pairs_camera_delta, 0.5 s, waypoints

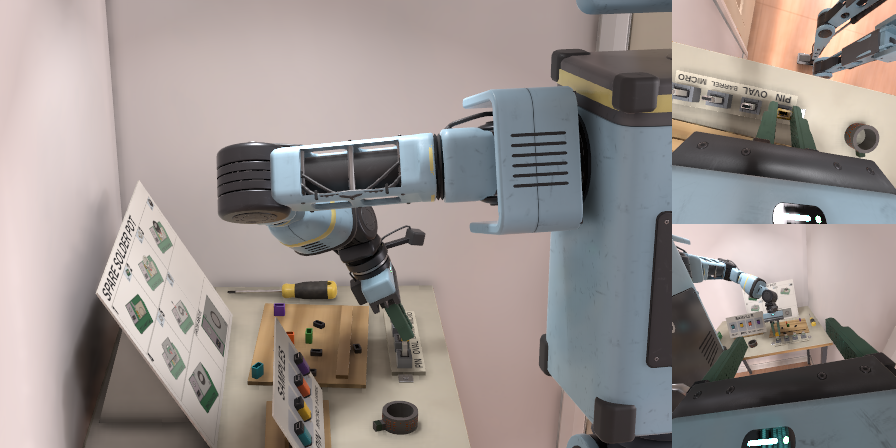R 546 -110 1776, -99 8 7, 2 -46 89, 110. L 112 170 1822, 44 82 36, 2 40 -92, 19. Base. Camera 955, 1 -92 -40

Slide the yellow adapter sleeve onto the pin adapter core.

L: position x=+0 y=+15 z=+7 grip=-9 | base forward=+0 left=+0 turn_left=+0.0
